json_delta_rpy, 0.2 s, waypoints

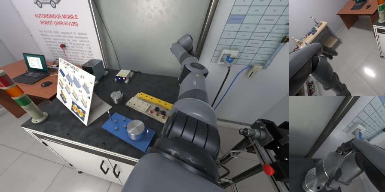R 206 -957 187, -4 -7 -100, -35 -93 8, 81, tips 16 -2 125, 28 95 125, 6 96 125, -14 43 57. L 429 390 418, 0 0 -100, -100 0 0, 96, tips 17 13 122, 29 -106 123, 6 -107 125, -18 -107 121. Base. Head -60 40. Camera 92 -76 554, 38 -66 -65, -87 -49 0

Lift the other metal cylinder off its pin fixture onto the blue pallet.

{"right": {"position": {"x": -0.3, "y": 2.4, "z": 4.7}, "rotation": {"roll": -0.1, "pitch": 0.0, "yaw": 0.0}, "grip": 0.69, "thumb": {"thumb_x": 1.2, "thumb_y": 26.9, "thumb_z": 1.2}, "index": {"index_x": -0.9, "index_y": -13.8, "index_z": 1.3}, "middle": {"middle_x": 0.0, "middle_y": -14.3, "middle_z": -0.6}, "ring": {"ring_x": 0.1, "ring_y": 0.0, "ring_z": -0.1}}, "left": {"position": {"x": -0.4, "y": 1.8, "z": -0.5}, "rotation": {"roll": -0.1, "pitch": -0.1, "yaw": 0.0}}}
